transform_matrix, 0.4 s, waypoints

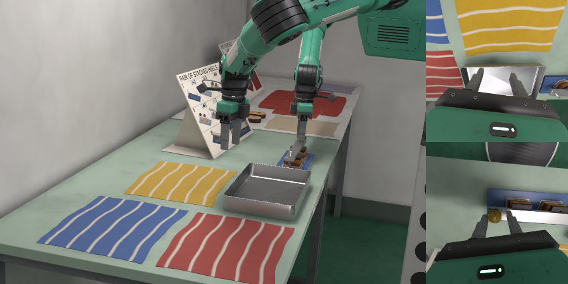R 339 -133 78, 0 0 -100, -36 93 0, 43. L 421 334 150, 0 0 -100, -8 -100 0, 61. Base. Camera -164 1933 614, 36 -90 -26, -92 -38 6
right matrix: -0.933 -0.360 0.005 0.339 -0.360 0.933 -0.002 -0.133 -0.004 -0.004 -1.000 0.078; gripper: 0.043
left matrix: 0.997 -0.079 -0.001 0.421 -0.079 -0.997 -0.003 0.334 -0.001 0.003 -1.000 0.150; gripper: 0.061
base: 0.000 0.000 0.000

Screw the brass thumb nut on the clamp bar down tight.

right matrix: -0.710 -0.704 0.005 0.341 -0.704 0.710 0.000 -0.133 -0.004 -0.003 -1.000 0.079
left matrix: 0.997 -0.079 -0.001 0.421 -0.079 -0.997 -0.003 0.334 -0.001 0.003 -1.000 0.149
